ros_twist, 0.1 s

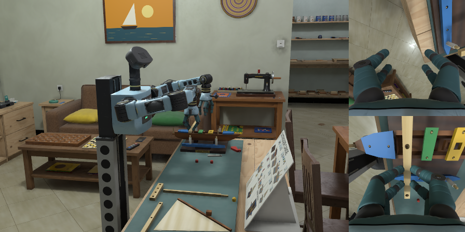R 357 98 133, -1 1 -100, 100 1 0, 9, tips 19 -12 131, 19 14 131, -19 13 131, -19 -12 130. L 402 413 159, 0 0 -100, -38 -93 0, 70, tips 19 43 132, 19 -44 132, -19 -42 131, -19 43 131. Base. Camera 702 -1929 687, -21 95 -23, 98 21 -2

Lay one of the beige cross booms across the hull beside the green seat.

right_twist: {linear: {x: 0.001, y: 0.000, z: -0.020}, angular: {x: 0.00, y: 0.00, z: 0.00}}
right_gripper: {position: 0.000}
right_thumb: {thumb_x: 0.000, thumb_y: 0.000, thumb_z: 0.000}
right_index: {index_x: 0.000, index_y: 0.000, index_z: 0.000}
right_middle: {middle_x: 0.000, middle_y: 0.000, middle_z: 0.000}
right_ring: {ring_x: 0.000, ring_y: 0.000, ring_z: 0.000}
left_twist: {linear: {x: 0.000, y: 0.000, z: 0.000}, angular: {x: 0.00, y: 0.00, z: 0.00}}
left_gripper: {position: 0.070}
left_thumb: {thumb_x: 0.000, thumb_y: 0.000, thumb_z: 0.000}
left_index: {index_x: 0.000, index_y: 0.000, index_z: 0.000}
left_middle: {middle_x: 0.000, middle_y: 0.000, middle_z: 0.000}
left_ring: {ring_x: 0.000, ring_y: 0.000, ring_z: 0.000}
cmd_vel: {linear: {x: 0.000, y: 0.000}, angular: {z: 0.00}}
